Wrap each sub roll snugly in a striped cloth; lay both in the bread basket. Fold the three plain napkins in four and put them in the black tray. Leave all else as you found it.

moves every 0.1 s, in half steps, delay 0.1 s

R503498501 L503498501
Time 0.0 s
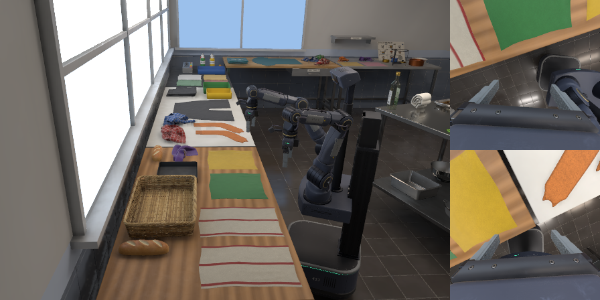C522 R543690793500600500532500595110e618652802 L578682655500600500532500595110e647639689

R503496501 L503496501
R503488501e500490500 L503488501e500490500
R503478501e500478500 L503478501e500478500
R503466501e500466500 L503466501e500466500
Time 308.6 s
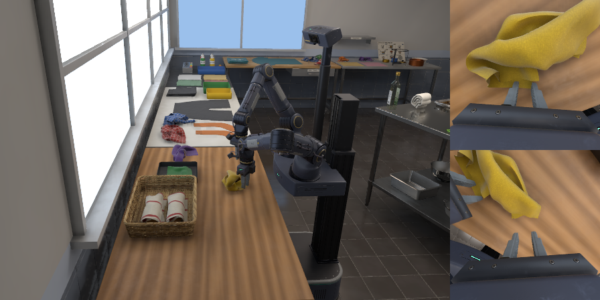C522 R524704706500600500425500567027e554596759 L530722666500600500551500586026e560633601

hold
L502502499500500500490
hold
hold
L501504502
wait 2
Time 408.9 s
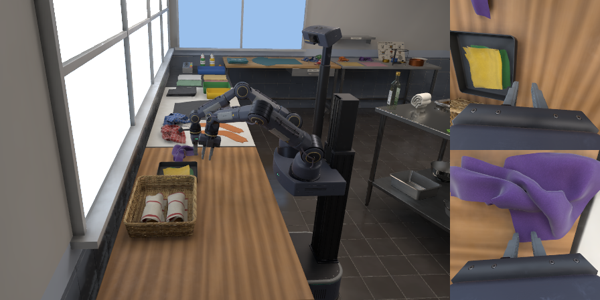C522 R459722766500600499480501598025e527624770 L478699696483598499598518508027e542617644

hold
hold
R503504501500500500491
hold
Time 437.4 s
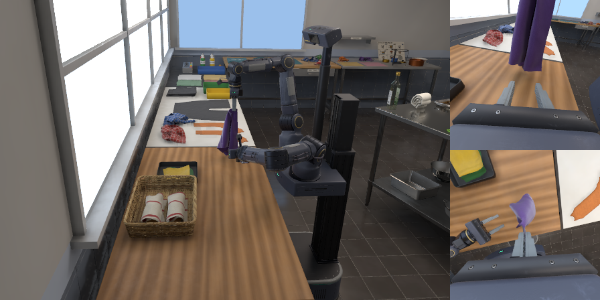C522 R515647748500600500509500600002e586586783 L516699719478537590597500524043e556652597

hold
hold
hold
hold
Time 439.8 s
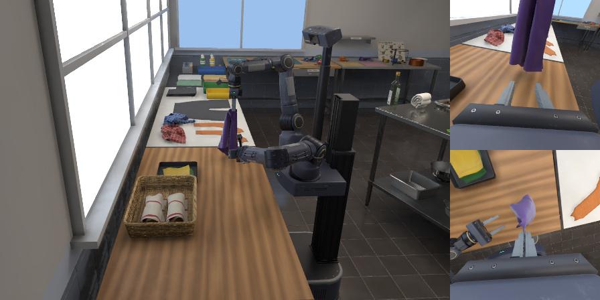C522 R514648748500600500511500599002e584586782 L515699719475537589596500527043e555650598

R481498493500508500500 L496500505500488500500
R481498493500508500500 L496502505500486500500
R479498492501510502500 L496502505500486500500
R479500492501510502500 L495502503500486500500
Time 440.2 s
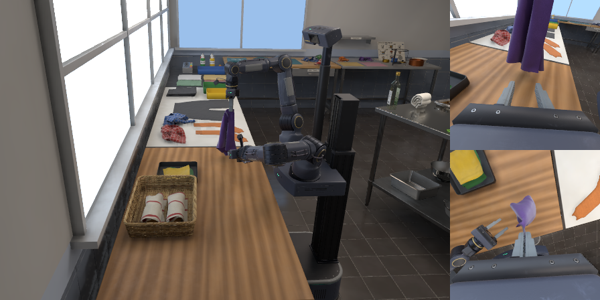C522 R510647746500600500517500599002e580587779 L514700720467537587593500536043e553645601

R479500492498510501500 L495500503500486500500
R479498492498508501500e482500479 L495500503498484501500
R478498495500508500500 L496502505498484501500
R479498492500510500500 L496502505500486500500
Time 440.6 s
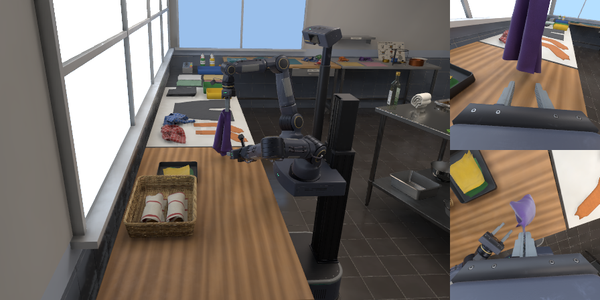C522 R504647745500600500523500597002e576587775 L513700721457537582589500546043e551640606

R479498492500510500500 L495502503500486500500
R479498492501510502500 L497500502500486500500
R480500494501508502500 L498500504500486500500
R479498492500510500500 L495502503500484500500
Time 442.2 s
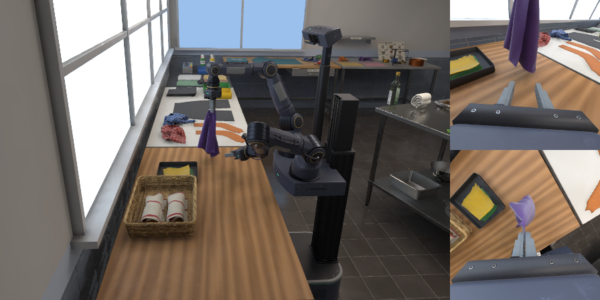C522 R485647738500600501549500587002e559593762 L508702723427537557562500579043e537635628

R497504499 L497502502500486500500
R500508500 L497500502498484501500
R502512499 L497500502498484501500
R503512501 L497502502500486500500
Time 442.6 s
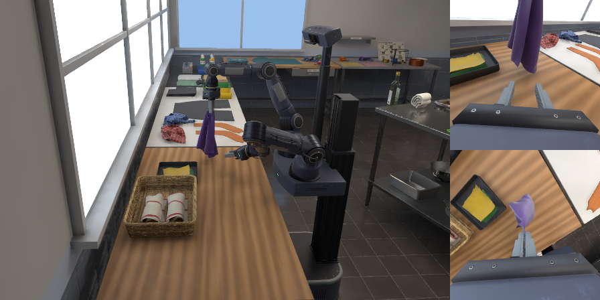C522 R484649738500600500549500587002e559593762 L507703723421538549552500585043e534637634

R503512501 L497502502500488500500
R503510501 L498500501500488500500
R503510501 L500500500500490500500
R503510501 L500500500500494500500
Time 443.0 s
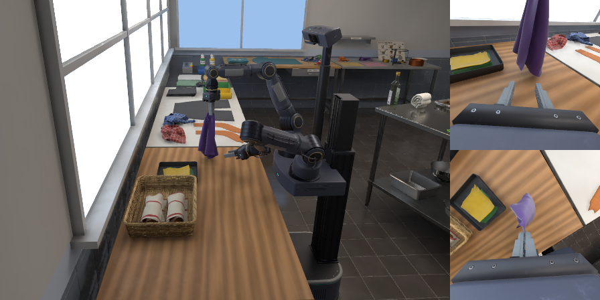C522 R484651738500600500549500587002e559593762 L506703724417538541545500590043e531638639

R502506499 Le497510499
hold
hold
hold
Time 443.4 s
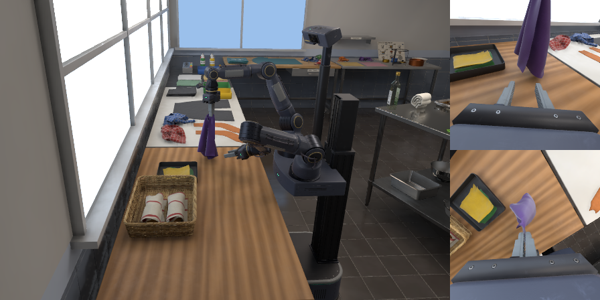C522 R484653738500600500549500587002e559593762 L506703723416538540543500590043e531639639

hold
hold
hold
hold
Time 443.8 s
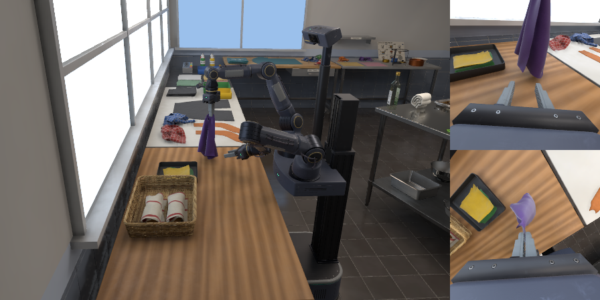C522 R484653738500600500549500587002e559593762 L506703724416538540543500590043e531639639

hold
hold
hold
hold
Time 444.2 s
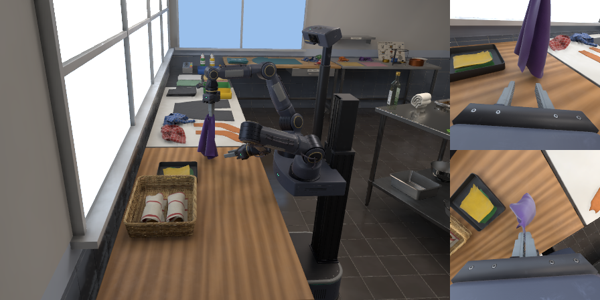C522 R484653738500600500549500587002e559593762 L506703724416538540543500590043e531639639

hold
R503500501
hold
L501498502
L497498502501498502500
L490498504501496502497
L485498507500494500500
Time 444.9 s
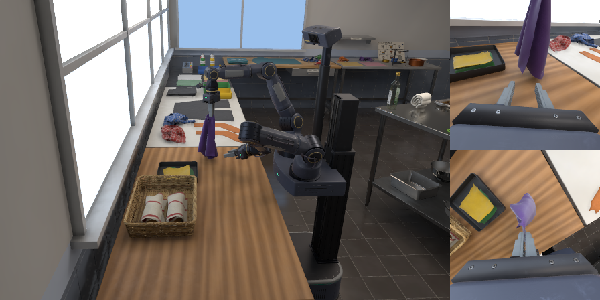C522 R484653738500600500549500587002e559593762 L504703724416537539542500591043e531639640

L480498510500494500500
L474498512500492500500
L473498510500492500500
L471498511500492500500
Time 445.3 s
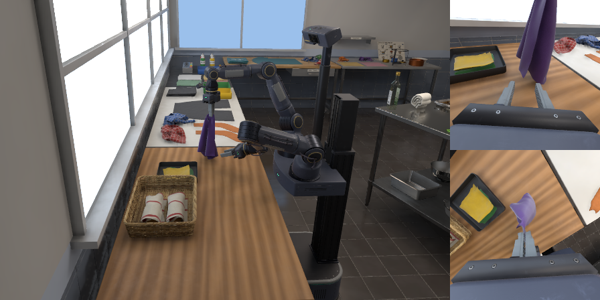C522 R484653738500600500549500587002e559593762 L499703726414537534537500593043e530640643

L470498509500492500500
L470498509500492500500
L472500508500494500494e495512510
L472502508501496502500
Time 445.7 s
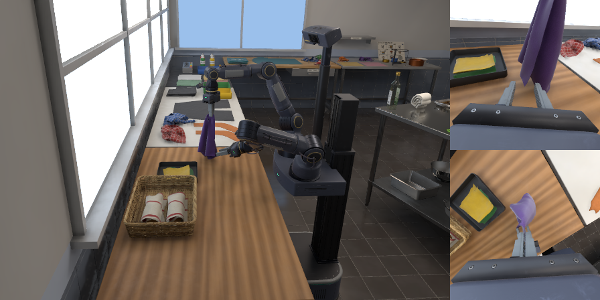C522 R484653738500600500549500587002e559593762 L492703728412537529531500595034e529641646

L474502507501496502500
L474504507
L478504507500498500500
L486502504500498500500
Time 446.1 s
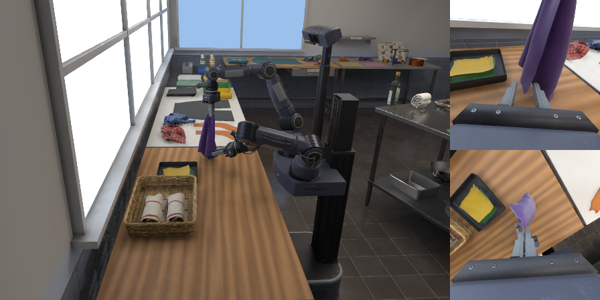C522 R484653738500600500549500587002e559593762 L486704730411537527529500596034e528642648

L492500503
L496500500
hold
hold
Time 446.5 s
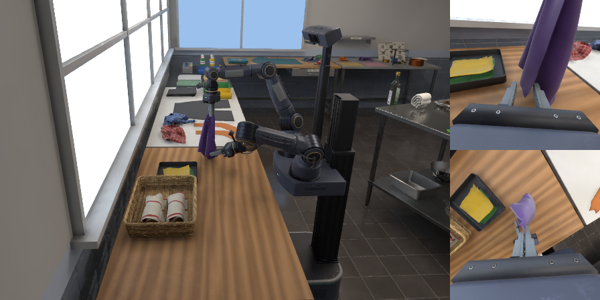C522 R484653738500600500549500587002e559593762 L485705730411537527529500596034e528642648

L503498501500500500466
hold
hold
L502498499
hold
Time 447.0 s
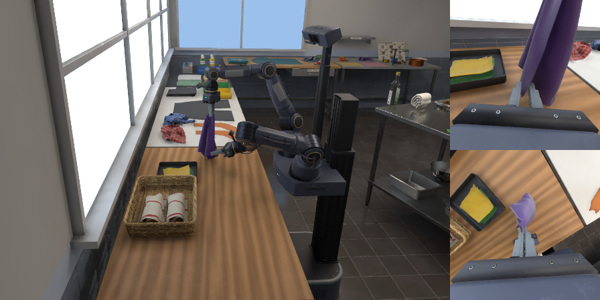C522 R484653738500600500549500587002e559593762 L485705730411537527529500596002e528642648

hold
hold
hold
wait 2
Re495502508
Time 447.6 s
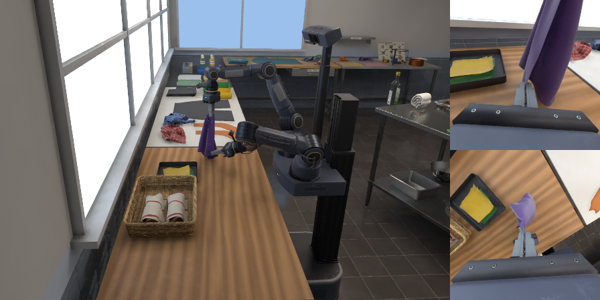C522 R484653738500600500549500587002e559593762 L485705730411537527529500596002e528642648

Re492504514
R503498501500502500500e492506517
R503498498e493506512 L506496498499498498500
R502496496500504500500 L512492497498498497500
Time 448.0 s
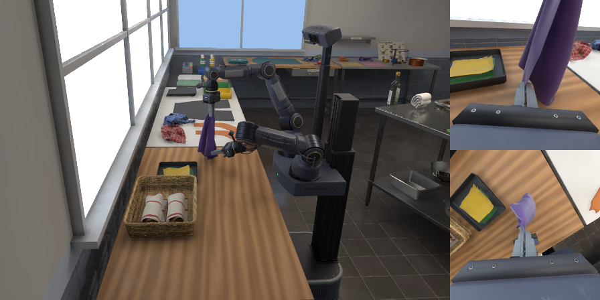C522 R484653738500600500550500587002e558594765 L485705730411537527529500596002e528642648

R502494492500506500500 L520486494497498492500
R501494490500508500500 L528482492498496489500
R501494487501510502500 L536478489497494488500e510474494
R502494485499512503500 L537476488496494486500
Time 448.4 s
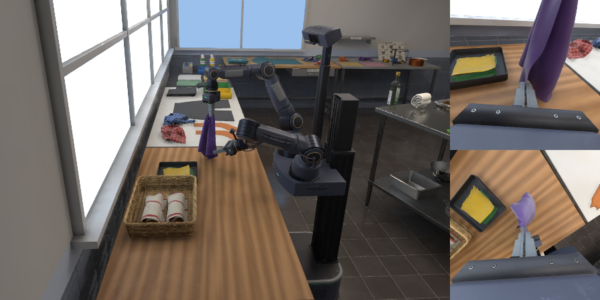C522 R484652736500600500554499584002e557594764 L489702729413543524526499596002e530637648

R504492483498514501500 L539474487495494484500
R502492485500514500500 L540474489495494484500
R501494487500512500500 L537474488496492483500
R503494486500512500500 L536472489495492482500
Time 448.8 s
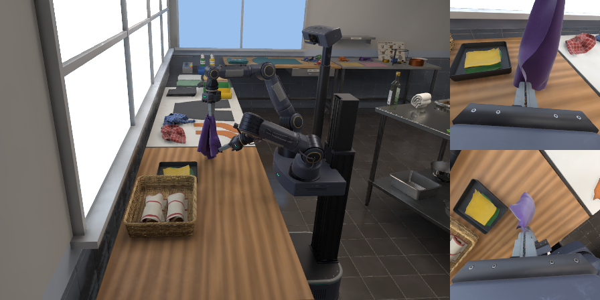C522 R484651733500600500562500579002e557594762 L498696726418553519522500598002e534629647

R503494486500514500500 L534472490496494483500e517472489
R502496485500514500500 L534470490496494483500e517476489
R502498485500514500500 L533472489496494483500
R502498485500512500500 L534470490498494482500
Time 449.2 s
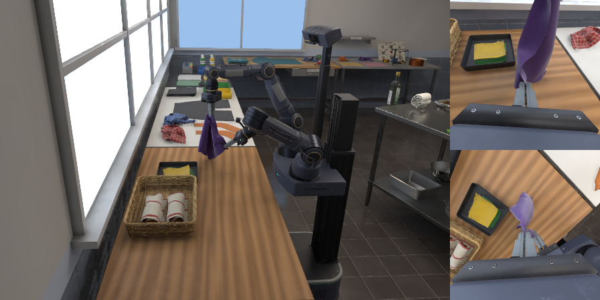C522 R484650730500600500569500572002e557595760 L505691724424564513517500598002e538623645

R503496486498512501500 L532470491498494482500
R505498485498514501500 L531468490498492482500
R505498485500514500500 L530468491498492482500
R503500486500512500500 L530470491496494483500
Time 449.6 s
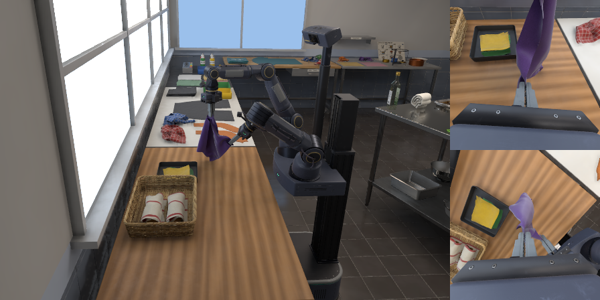C522 R484650727500600499576501565002e557595758 L511684722433574509512499599002e542617642

R501500487500512500500 L530470491496494483500e511488491
R503498486500514500500 L531468492499492484500e509492492
R505498485501514502500 L528468492499492484500
R505498485501514502500 L528468492498494482500
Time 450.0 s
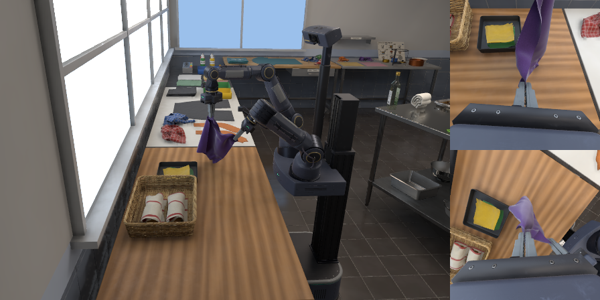C522 R484650724500600500582500557002e556595756 L517678720442581505507499600002e545614641

R503498486500512500500 L528470492498494482500
R503498486500512500500 L526470493498494482500
R504500488500512500500 L525472494498494482500
R504500488500514500500 L525472494498494482500
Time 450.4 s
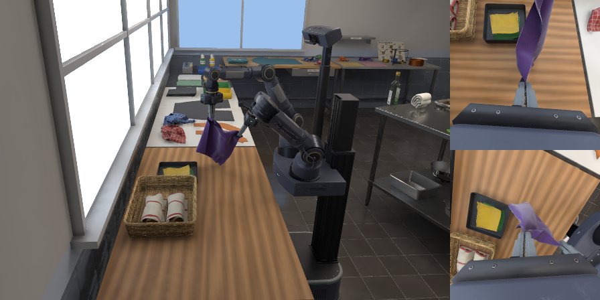C522 R485650721500600500587500549002e556595754 L523671718453588502503500600002e547612640

R504498488500514500500 L526472496498494482500
R503498486500514500500 L524470497499496484500
R504498488500514500500 L524472497501496483500
R504500488500512500500 L523474495500496481500
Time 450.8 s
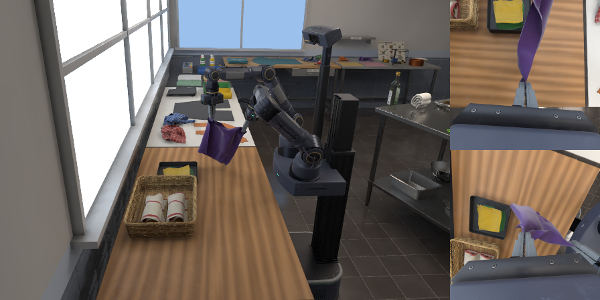C522 R485650718500600500592500540002e556596752 L528665717465594500500500600002e548611639

R504500488500512500500 L521474496500496481500
R503502486500514500500 L521472496501496483500
R504504488498514501500 L521472496501496483500
R504504488498512501500 L522472498500496481500
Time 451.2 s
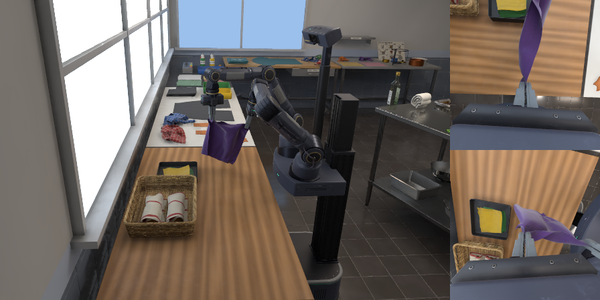C522 R485650715500600500595500531002e556596750 L532660716478598500497500600002e549611639

R504502491500512500500 L521474499500496481500
R502504489500514500500 L518476498499496484500
R502504489500512500500 L515478498500496486500
R505504490500510500500 L516480499500498486500
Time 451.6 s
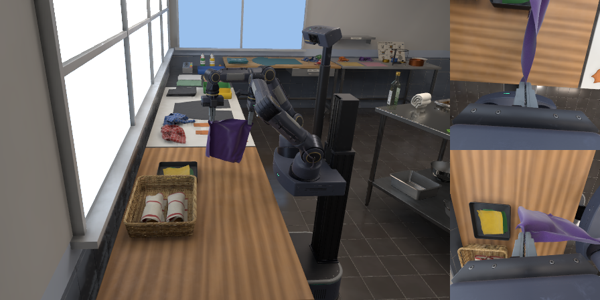C522 R486652713500600500598500521002e556596748 L536654716491600499494500600002e548611640

R505502492500508500500 L513484499500498488500
R504502495500506500500 L510488501500498493500
L506492501500498496500
hold
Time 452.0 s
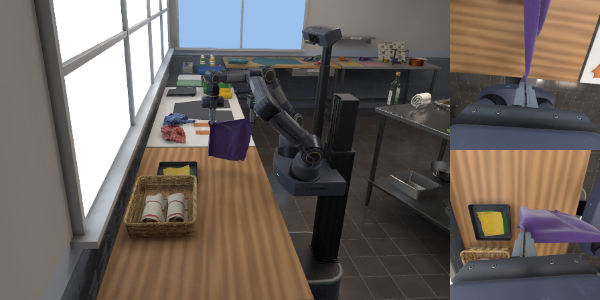C522 R486652711500600500599500516002e556596747 L538652716499600500492500600002e548611641

hold
hold
hold
hold
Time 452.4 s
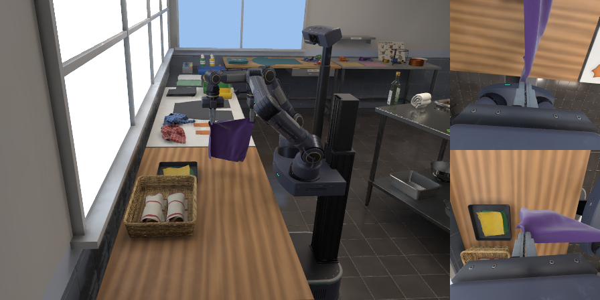C522 R486652711500600500599500516002e556596747 L538651716499600499492501600002e548611641

hold
hold
hold
hold
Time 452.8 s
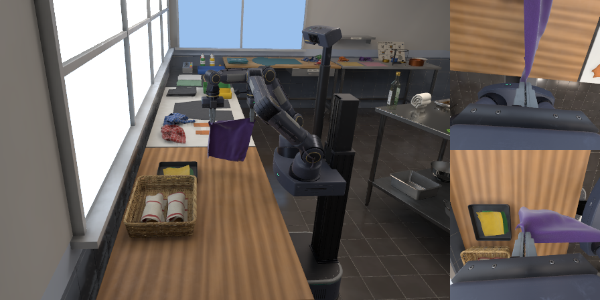C522 R486652711500600500599500516002e556596748 L538651716499600499492501600002e548611641

hold
hold
hold
hold
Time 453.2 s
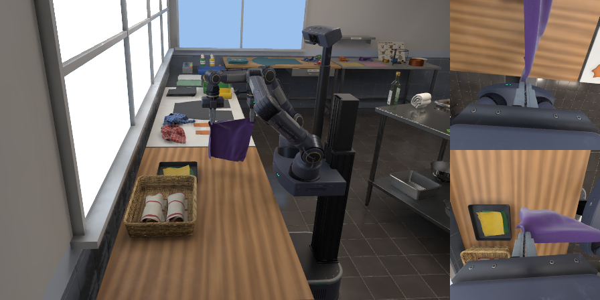C522 R486652711500600500599500516002e556596748 L538651716499600499492501600002e548611641

hold
hold
hold
hold
